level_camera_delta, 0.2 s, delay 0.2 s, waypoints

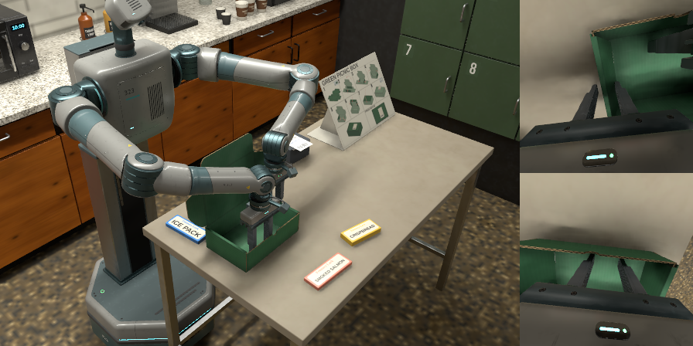R 10 1140 1228, 0 100 0, -68 0 -73, 56. L 55 1115 1387, 0 100 -1, -68 -1 -74, 41. Base. Camera 1155, 0 57 82, 100 -1 0

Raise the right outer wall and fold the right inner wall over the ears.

R500507501500500501499 L511500511500500501473 B500500500
